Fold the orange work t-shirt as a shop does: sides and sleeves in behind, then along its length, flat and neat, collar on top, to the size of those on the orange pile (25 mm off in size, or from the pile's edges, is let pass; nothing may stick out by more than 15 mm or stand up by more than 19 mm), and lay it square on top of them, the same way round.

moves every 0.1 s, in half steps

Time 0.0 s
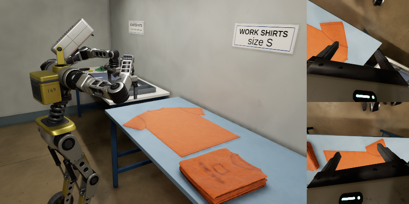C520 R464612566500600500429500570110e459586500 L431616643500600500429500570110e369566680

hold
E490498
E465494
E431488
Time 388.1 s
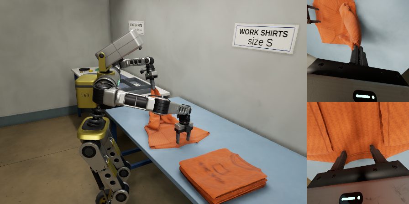C520 R549685561500600500586500551070e510604507 L501628656517594471453534581003e428590701

L482526539494500498500e446492496
L482528539496500496500
R500506498 L482530537496500496500
L482534537496500498500
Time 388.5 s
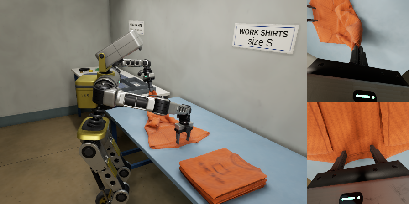C520 R549685561500600500586500551070e510604507 L497635664519592467453538580003e417587699

L482538537496500498500
R500508500500502500500 L482540535496500498500
L481540533496500496500
L483542533496500496500
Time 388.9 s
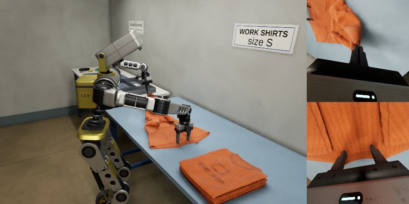C520 R549685561500600500586500550070e510604507 L493643672522591464454542578003e410585697

L483542533496500498500
L485542533496500498500
L485540531494500498500
R500506498 L485540529494500498500
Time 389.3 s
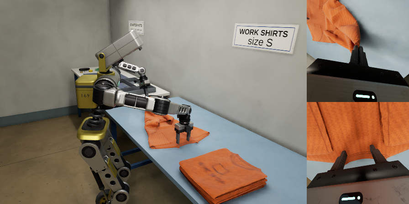C520 R549685561500600500586500551070e510604507 L489653679523589460455546577003e408584697

L487540527496498496500
L487538527496498496500
L487536525496500498500
L487538525496500498500
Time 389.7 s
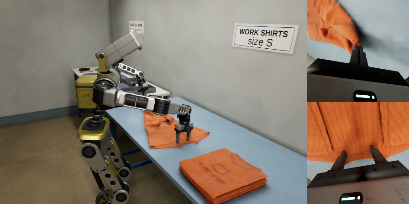C520 R549685561500600500586500551070e510604507 L486661685525587457456550575003e407584697

L489538523496500496500
L489538523496500496500
L491538520496500498500
R500508500 L491538520496500498500
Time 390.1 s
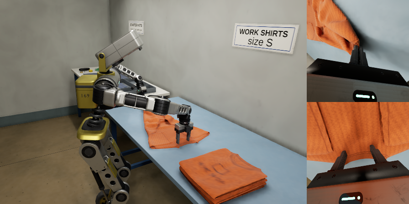C520 R549685561500600500586500550070e510604507 L484670689527585454457553573003e409586697

L491538520496500498500
L491536518496500498500
R500506500 L494522510498500498500
hold
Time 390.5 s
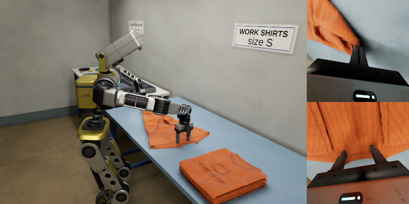C520 R549685561500600500586500551070e510604507 L482676692528583452458556572003e412588698

hold
hold
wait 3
L500506504498500498500
L498512506496500498500
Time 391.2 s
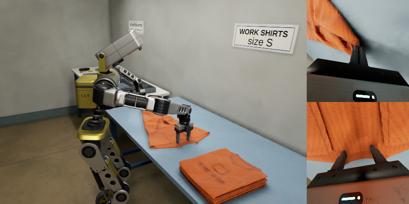C520 R549685561500600500586500550070e510604507 L482676693528583452458556571003e412588698

L496514508496500498500
L494516510496500498500
L494518510496500496500
L496516508496500496500
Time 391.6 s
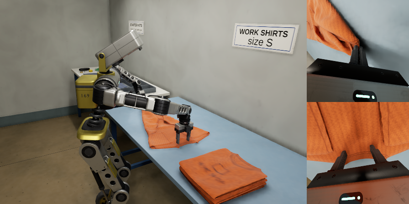C520 R549685561500600500586500550070e510604507 L481679695530580449459559569003e414590699

L494514508496500498500
L494512506
L498508504498500498500
hold
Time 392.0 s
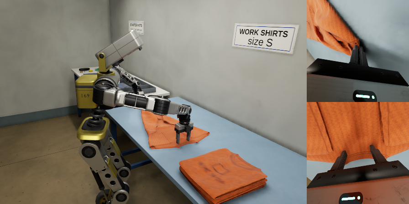C520 R549685561500600500586500550070e510604507 L480682696531579447460562568003e416591699

hold
hold
L502500500502498500540
L500498502502498502540
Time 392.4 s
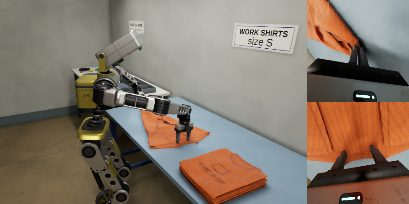C520 R549685561500600500586500550070e510604507 L480682696532579447460561568020e415591699

L495492512502500502530
R500508500 L483492529506500504500
L481488529506500504500
L489482519506500504500
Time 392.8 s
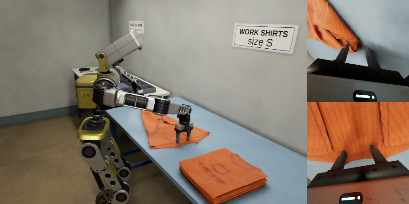C520 R549685561500600500586500550070e510604507 L478679700530581449459559570050e413589699

L493482514506500504500
R500506500 L494482510506500504500e486498497
L498480504506504504500e484496495
L502478500510508502500
